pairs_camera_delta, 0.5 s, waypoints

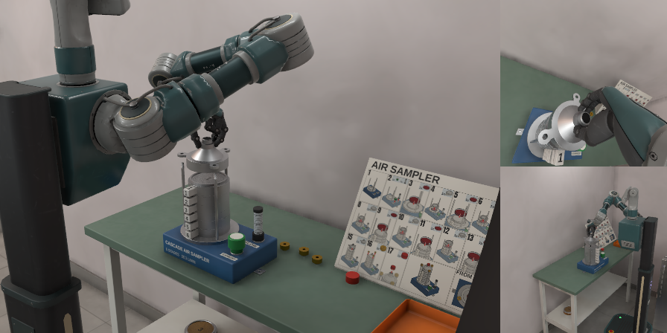R -113 -64 1471, 1 93 36, 87 -18 46, 28, tips 16 26 124, 24 68 125, 6 69 126, -10 43 56, -22 42 51. Base. Camera 772, -1 -94 -35

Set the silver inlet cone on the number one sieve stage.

position x=+2 y=+9 z=+0 rotation rx=-1.5 ry=-0.4 rz=-0.4 grip=-15 thumb thumb_x=+1 thumb_y=+23 thumb_z=-7 index index_x=-2 index_y=-11 index_z=-3 middle middle_x=+0 middle_y=-13 middle_z=-5 ring ring_x=-1 ring_y=+0 ring_z=+1 little little_x=+0 little_y=+0 little_z=+0 | base forward=+0 left=+0 turn_left=+0.0
